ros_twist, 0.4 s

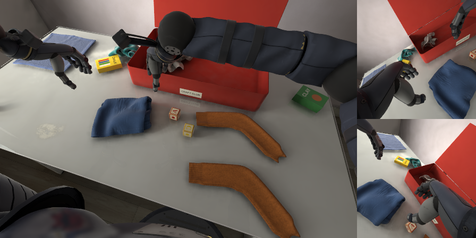R 489 197 168, -10 16 -98, 88 48 -1, 58, tips 15 10 125, 21 83 125, 4 84 125, -13 84 122, -28 86 109. L 441 426 164, -1 -18 -98, -100 7 0, 58, tips 15 -10 124, 21 -83 125, 4 -83 125, -12 -84 122, -28 -86 109. Base. Head 15 55. Camera 120 19 529, 55 15 -82, 26 -97 0

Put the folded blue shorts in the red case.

right_twist: {linear: {x: 0.017, y: 0.103, z: -0.099}, angular: {x: 0.03, y: 0.09, z: 0.08}}
right_gripper: {position: 0.059}
right_thumb: {thumb_x: 0.000, thumb_y: 0.000, thumb_z: 0.000}
right_index: {index_x: 0.000, index_y: 0.000, index_z: 0.000}
right_middle: {middle_x: 0.000, middle_y: 0.000, middle_z: 0.000}
right_ring: {ring_x: 0.000, ring_y: 0.000, ring_z: 0.000}
right_little: {little_x: 0.000, little_y: 0.000, little_z: 0.000}
left_twist: {linear: {x: 0.049, y: -0.077, z: -0.085}, angular: {x: -0.06, y: 0.06, z: -0.03}}
left_gripper: {position: 0.058}
left_thumb: {thumb_x: 0.000, thumb_y: 0.000, thumb_z: 0.000}
left_index: {index_x: 0.000, index_y: 0.000, index_z: 0.000}
left_middle: {middle_x: 0.000, middle_y: 0.000, middle_z: 0.000}
left_ring: {ring_x: 0.000, ring_y: 0.000, ring_z: 0.000}
left_little: {little_x: 0.000, little_y: 0.000, little_z: 0.000}
cmd_vel: {linear: {x: 0.000, y: 0.000}, angular: {z: 0.000}}
head: {pan: 0.00, tilt: 0.00}
